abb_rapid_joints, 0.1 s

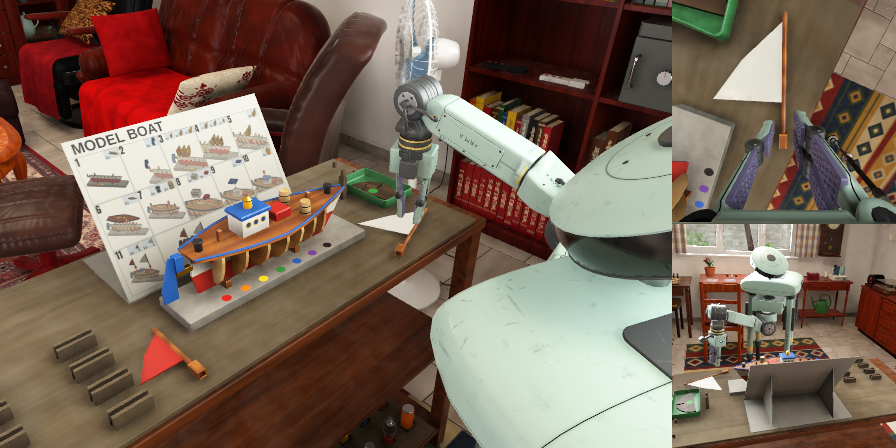R joints 54 111 -76 77 -76 107 71, 778 -129 92, 5 -6 -100, -70 -72 1, 24. Torso joints 461. Base. Camera -100 396 653, 80 -33 -51, -37 -93 2
MoveAbsJ [53.6,111.2,-75.9,76.7,-76.3,106.6,71.4], vmax, fine, tool0;
g_MoveTo 24.5;
Set_torso [460.7];
Set_base [0.0,0.0,0.0];

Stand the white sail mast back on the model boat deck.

MoveAbsJ [53.4,111.4,-75.6,76.1,-76.3,107.1,71.2], vmax, fine, tool0;
Set_torso [437.2];
Set_base [0.0,-0.2,0.0];
